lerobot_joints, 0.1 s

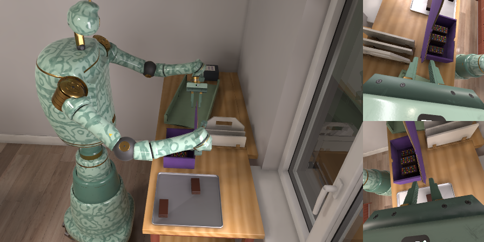R joints 62 32 -46 61 124 -105 -40, 568 -205 189, -1 62 -78, 100 1 0, 28. L joints 55 21 -30 66 112 -114 -29, 565 146 191, 0 -62 -79, -100 0 1, 28. Torso joints 436. Base. Camera 496 -1279 1129, 0 81 -59, 100 3 4
{"right_j1.pos": 61.9, "right_j2.pos": 32.1, "right_j3.pos": -45.7, "right_j4.pos": 61.0, "right_j5.pos": 124.2, "right_j6.pos": -105.0, "right_j7.pos": -40.2, "right_grip.pos": 26, "left_j1.pos": 55.4, "left_j2.pos": 21.1, "left_j3.pos": -30.1, "left_j4.pos": 65.7, "left_j5.pos": 111.8, "left_j6.pos": -114.0, "left_j7.pos": -28.7, "left_grip.pos": 25, "t1.pos": 435.9, "forward.pos": 0.0, "left.pos": 0.0, "turn_left.pos": 0.0}

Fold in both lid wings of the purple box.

{"right_j1.pos": 60.4, "right_j2.pos": 30.9, "right_j3.pos": -46.0, "right_j4.pos": 61.4, "right_j5.pos": 121.6, "right_j6.pos": -102.5, "right_j7.pos": -40.5, "right_grip.pos": 26, "left_j1.pos": 54.3, "left_j2.pos": 19.4, "left_j3.pos": -30.4, "left_j4.pos": 65.1, "left_j5.pos": 108.7, "left_j6.pos": -111.6, "left_j7.pos": -30.2, "left_grip.pos": 25, "t1.pos": 435.9, "forward.pos": 0.0, "left.pos": -0.1, "turn_left.pos": 0.0}
